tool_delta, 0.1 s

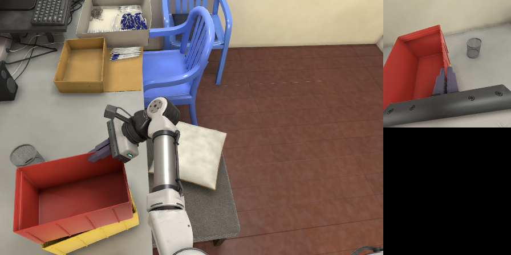R -204 642 334, -80 53 -27, -30 4 95, 3. Camera 1636, 7 82 56, 100 -8 0

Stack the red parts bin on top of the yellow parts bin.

R499500501500500500519
